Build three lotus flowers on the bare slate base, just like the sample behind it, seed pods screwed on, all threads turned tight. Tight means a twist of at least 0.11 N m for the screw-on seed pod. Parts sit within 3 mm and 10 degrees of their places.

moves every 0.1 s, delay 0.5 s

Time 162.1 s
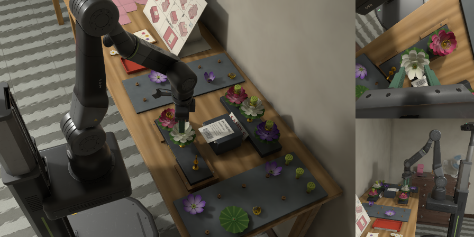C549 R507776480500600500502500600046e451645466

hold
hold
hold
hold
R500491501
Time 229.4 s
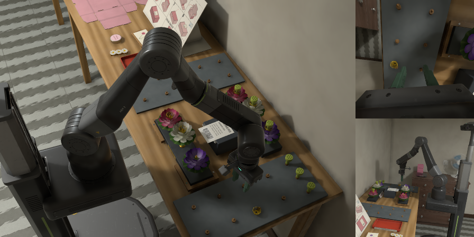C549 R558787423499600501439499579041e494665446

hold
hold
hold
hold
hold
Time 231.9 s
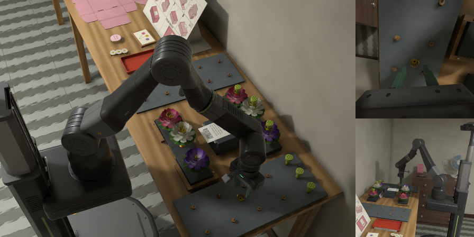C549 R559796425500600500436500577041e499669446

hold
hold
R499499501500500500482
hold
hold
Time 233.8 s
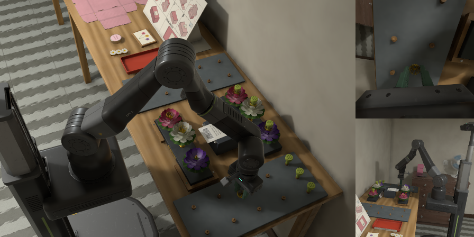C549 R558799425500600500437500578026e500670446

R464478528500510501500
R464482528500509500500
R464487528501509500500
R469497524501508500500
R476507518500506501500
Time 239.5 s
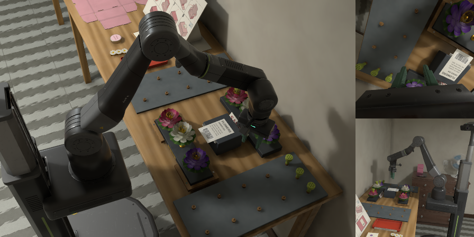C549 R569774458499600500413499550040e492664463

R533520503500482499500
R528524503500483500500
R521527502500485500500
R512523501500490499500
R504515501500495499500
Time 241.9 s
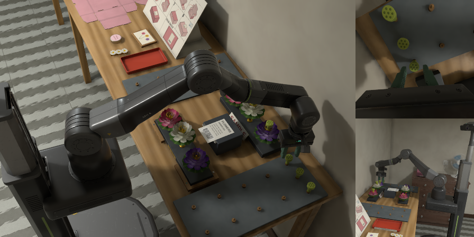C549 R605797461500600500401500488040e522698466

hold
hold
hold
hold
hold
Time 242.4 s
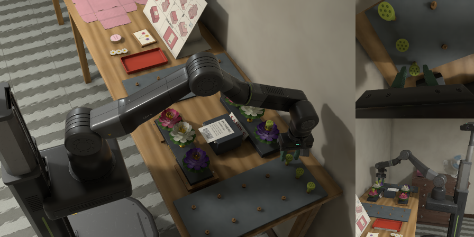C549 R606800461500600500401500488040e522699466

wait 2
R499491500
R498481501500499500500
R495468502500494500500
R491460504500489500500
R482456507500484500500
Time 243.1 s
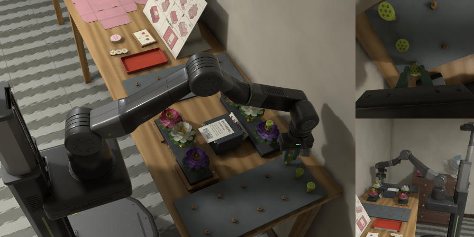C549 R606800461500600500401500488025e523700466

R474458511500480500500
R466463514500478500500
R461469516500477500500
R457475517500477500500
R455480519500478501500
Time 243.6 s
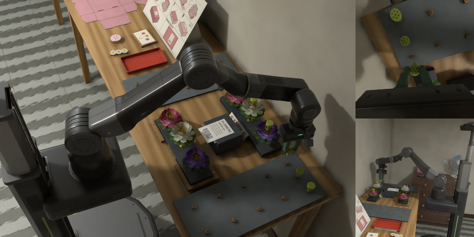C549 R604788462500600500402500479025e518692466

R454484519500478501500
R453487519500478501500
R452491519500478500500
R451493520500478500500
R451495520500478500500
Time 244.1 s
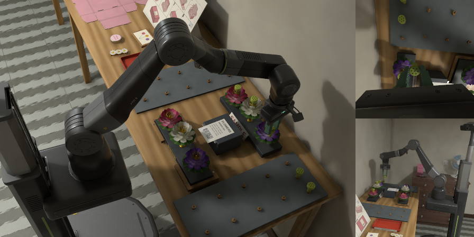C549 R583768470501600500422501438025e500671468

R451497519500478501500
R452500519500478501500
R452501520500478500500
R451503520500478500500
R451504519501478501500
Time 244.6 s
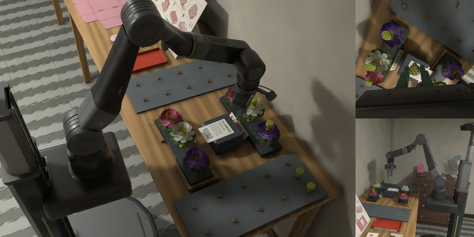C549 R557763481501600500454500411025e480657470

R452506519501478501500
R453508519500478500500
R453511519500478500500
R455513518500478501500
R460516516501480501500
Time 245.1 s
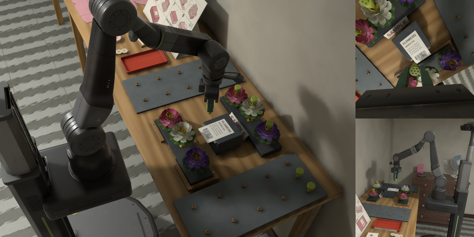C549 R530764492501600500495500400025e461649471

R467517513501483500500
R479515508501489500500
R489512504500495501500
R496507502
R499502500500500500500
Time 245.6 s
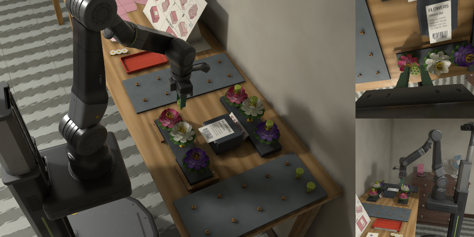C549 R505770502500600499537499407025e448645471

R500500499
hold
hold
hold
R500500499
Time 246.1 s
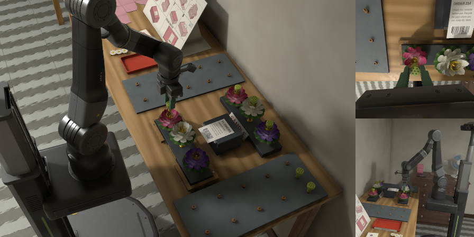C549 R497776505500600500550500413025e447646474

hold
R500500499
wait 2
R500505499
R500511499
R500513500
R500512500
R500510500
R500507500
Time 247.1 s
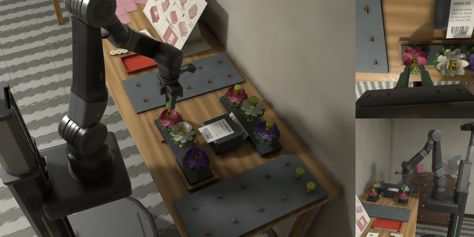C549 R497777505500600500549500413025e447646474

R500506499
R500506499
R500504499
hold
hold
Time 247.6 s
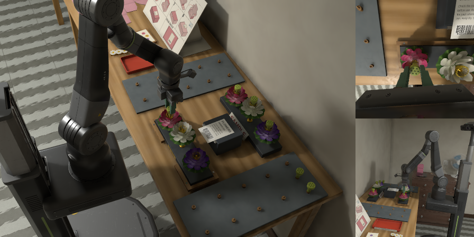C549 R497783505500600500549500413025e452648479

R500501499500523500500
R500501499500546500500
R500501499500554500500
R500501499500554500500
R500501499500555500500
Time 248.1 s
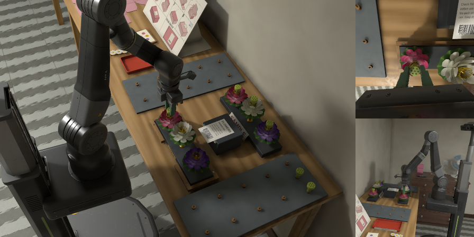C549 R497785505500600500549500413025e453649481

R500501499500555500500
R500501499500555500500
R500501499500555500500
R500501499500555500500
R500501499500555500500
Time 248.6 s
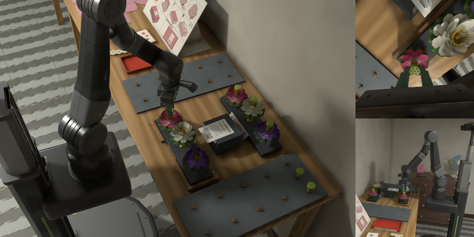C549 R497785505500600500468500405025e453649481

R501501500500555500500
R501501500500555500500
R501501500500555500500
R501501500500554500500
R501501499500554500500
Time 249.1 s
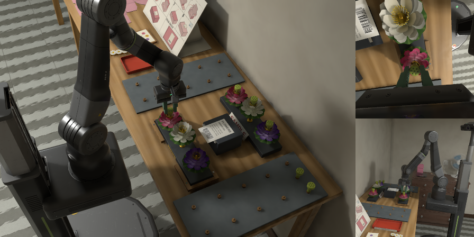C549 R497785505500600500405500470025e453649480

R501501499500555500500
R501501499500555500500
R501501499500555500500
R501501499500555500500
R501501499500555500500
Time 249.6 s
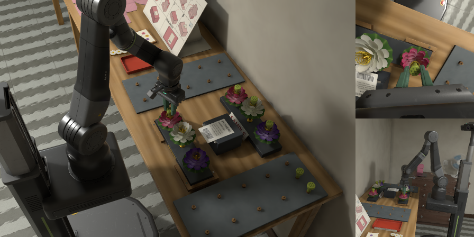C549 R497785505500600500432500573025e453649481

R501501499500555500500
R501501499500555500500
R501501499500555500500
R501501499500555500500
R501501499500555500500
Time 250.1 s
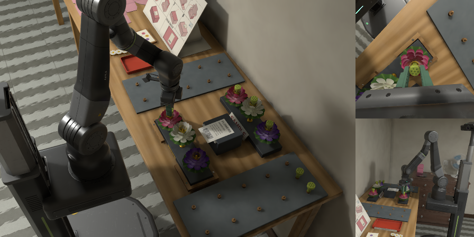C549 R497785505500600500528500596025e453649481

R501501499500555500500
R501501499500555500500
R501501499500551500510
R501501499500532500509
hold
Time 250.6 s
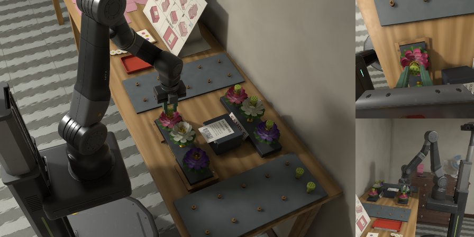C549 R497785505500600500597500525025e453649481

R500501499500502500500
hold
R500500499
R500500499500496500500
R500499499500477500500
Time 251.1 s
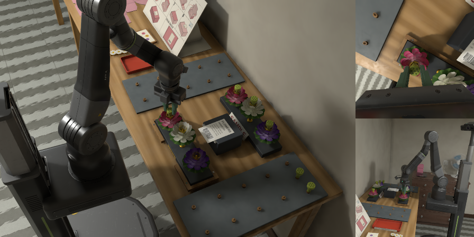C549 R497785505500600500585500448025e453649481

R499499499500456500500
R499499499500446500500
R499500500500445500500
R500500500500445500500
R500500499500444500500
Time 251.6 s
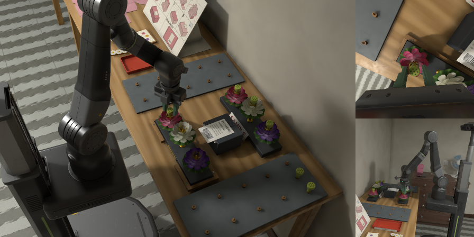C549 R497786505500600500589500454034e454649481

R500499499500444500500
R499499500500445500500
R499499500500445500500
R500500499500445500500
R500500499500445500500
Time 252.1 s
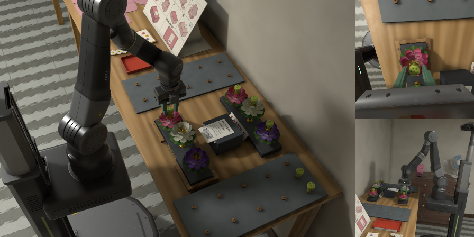C549 R497786505500600500586500551034e453649481

R500500499500444500500
R499499500500444500500
R499499500500445500500
R500499499500445500500
R500500499500444500500
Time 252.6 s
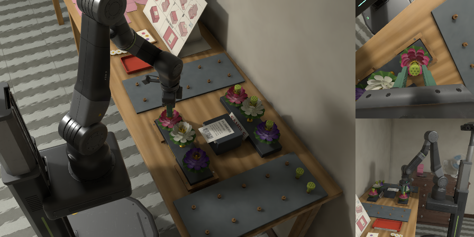C549 R497785505500600500498500600034e453649481

R500500499500444500500
R499500500500445500500
R499499500500445500500
R500499499500445499500
R500499499500445499500
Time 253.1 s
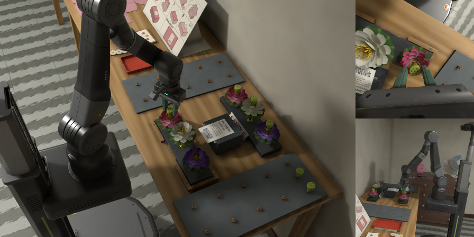C549 R497785505500600500412500547034e453649481

R499500499500444500500
R499500500500444500500
R500500499500445500500
R500499499500445500500
R500499499500445500500
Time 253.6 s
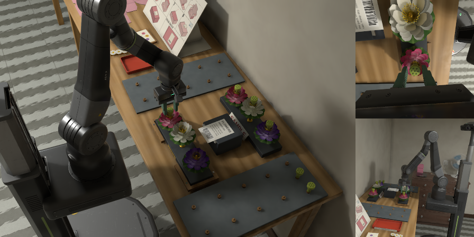C549 R497785505500600500415500447034e453649481

R499499500500445500500
R499500500500448500479
R500500499500468500500
R500500499501489500500
hold
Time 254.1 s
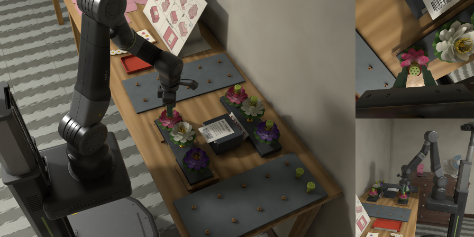C549 R497785505500600500505500400034e453649481

hold
hold
hold
R500499499500500500500
hold
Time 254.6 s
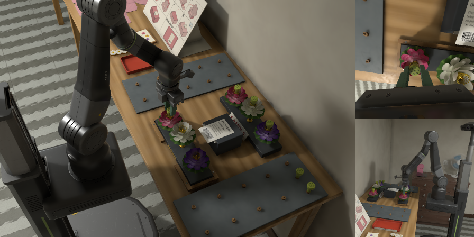C549 R497785505500600500561500421025e453649481

hold
R500499499500524500500
R500500499500547500500
R500500499500554500500
R500500499500555500500
R500500499500556500500
R500500499500556500500
R500500499500555500500
R500500499500555500500
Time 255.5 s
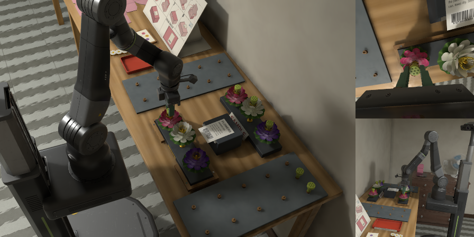C549 R497785505500600500520500402025e453649481

R500500499500555500500
R499500499500556500500
R499500499500556500500
R499500499500555500500
R499500499500555500500
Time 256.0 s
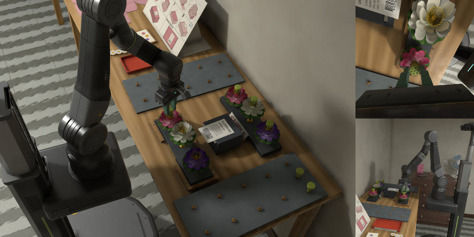C549 R497785505500600500424500434025e453649481

R499500499500556500500
R499500499500556500500
R499500499500555500500
R499500499500555500500
R499500499500555500500
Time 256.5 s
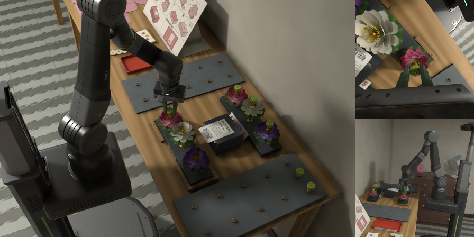C549 R497785505500600500406500533025e453649481

R499500499500556500500
R499500499500556500500
R499500499500555500500
R499500499500555500500
R499500499500556500500
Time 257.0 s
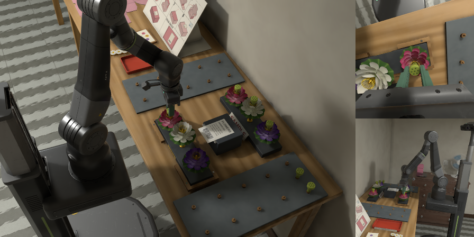C549 R497785505500600500483500599025e453649481

R499500499500556500500
R499500499500555500500
R499500500500555500500
R499500500500555500500
R499500500500552500510
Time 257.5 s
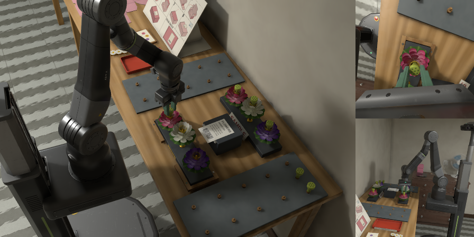C549 R497785505500600500577500563025e453649481

R499500499500532500509
R500500499500511500500
R500500500
R500499500500496500500
R500499500500476500500
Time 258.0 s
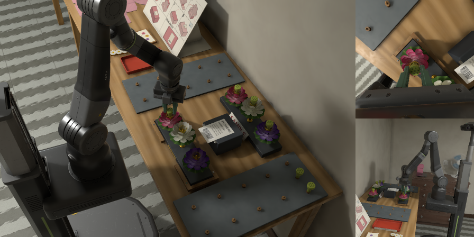C549 R497785505500600500594500465025e453649481

R500500500500455500500
R499500499500446500500
R499499499500445500500
R500499499500445500500
R500500500500445500500
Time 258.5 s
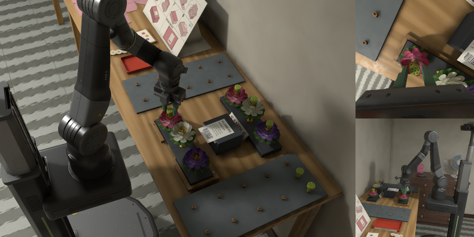C549 R497785505500600500589500454034e453649481

R500500500500445500500
R500500499500444500500
R500500499500444500500
R499499499500445500500
R499499500500445500500
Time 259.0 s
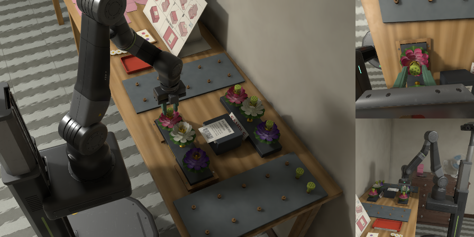C549 R497785505500600500586500551034e453649481

R500500500500445500500
R500500499500445500500
R500500499500444500500
R500499499500444500500
R500499500500445500500
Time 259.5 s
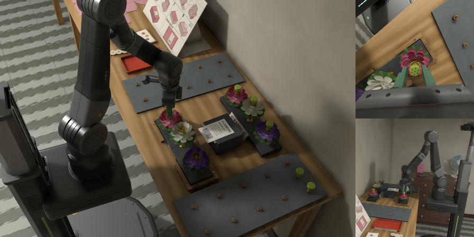C549 R497785505500600500498500600034e453649481

R499500499500445500500
R499500499500445500500
R500500499500445500500
R500499500500444499500
R500499500500444499500
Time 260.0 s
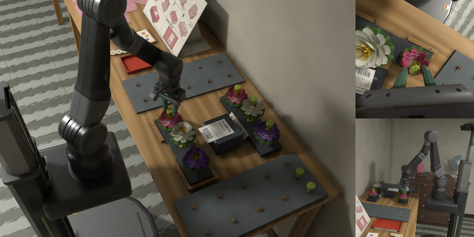C549 R497785505500600500412500547034e453649481

R499500499500445500500
R500500499500445500500
R500500499500444500500
R500499500500444500500
R499499500500445500500
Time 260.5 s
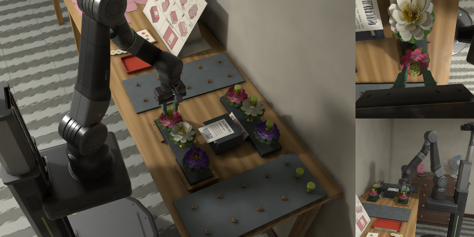C549 R497785505500600500416500446034e453649481

R499500499500445500500
R500500499500449500479
R500500499500468500500
hold
hold
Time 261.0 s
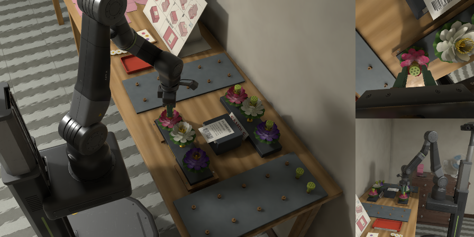C549 R497785505500600500505500400034e453649481

R499499499501500500500
hold
hold
R499499499500524500500
R499499499500547500500
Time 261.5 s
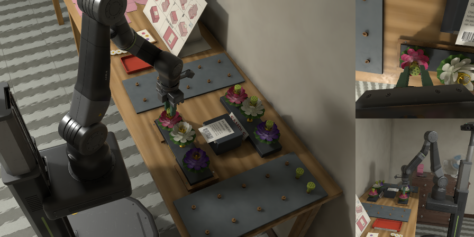C549 R497786505500600500561500420025e453649481

R499500499500555500500
R500500499500555500500
R500500499500555500500
R499500499500555500500
R499500499500556500500
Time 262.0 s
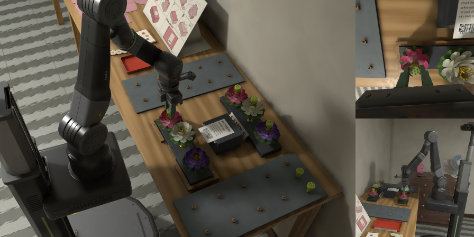C549 R497786505500600500539500408025e453649481

R499500499500556500500
R499500499500555500500
R499500499500555500500
R499500499500556500500
R499500499500556500500
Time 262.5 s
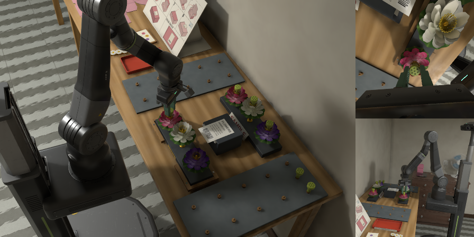C549 R497786505500600500440500420025e453649481

R499500499500555500500
R499500499500555500500
R499500499500555500500
R499500499500556500500
R499500499500556500500
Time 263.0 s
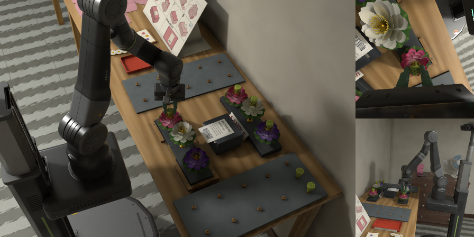C549 R497786505500600500401500513025e453649481

R499500499500555500500
R499500499500555500500
R499500499500556500500
R499500499500556500500
R499500499500555500500
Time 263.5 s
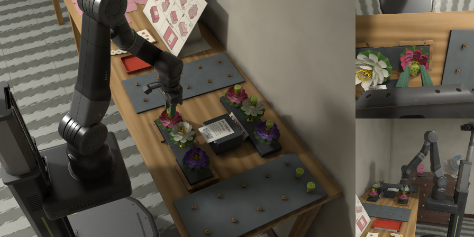C549 R497786505500600500463500593025e454649481

R499500499500555500500
R499500499500555500500
R499500499500555500500
R499500499500556500500
R499500499500556501500
